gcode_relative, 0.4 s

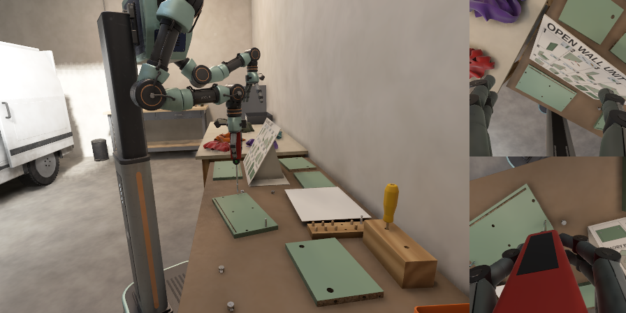R 246 -225 195, 1 2 -100, 66 75 2, 36, tips 0 -31 144, 12 20 147, -12 25 145. L 588 127 374, 0 0 -100, 0 -100 0, 126, tips 0 75 145, 12 -74 147, -12 -74 147. Base. Camera -310 -1131 458, 50 83 -25, 85 -53 -4

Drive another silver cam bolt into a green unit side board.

T1 G91 G1 X1.2 Y-0.2 Z-6.2 A0.0 B0.0 C0.0 S21.2
